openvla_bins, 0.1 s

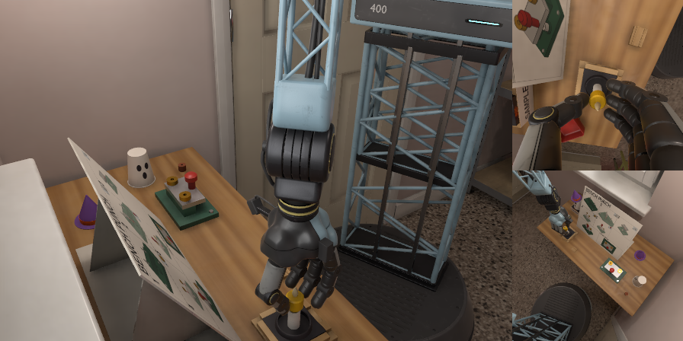R 63 206 761, 1 84 53, 75 -36 55, 28, tips 0 -27 176, 30 23 178, 0 25 179, -30 23 178. Base. Camera 1392, -1 -85 -53

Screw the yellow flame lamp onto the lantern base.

128 129 129 128 128 128 22 128 128 128 128 128 128 128 128 128 128 128 128 128 128 128
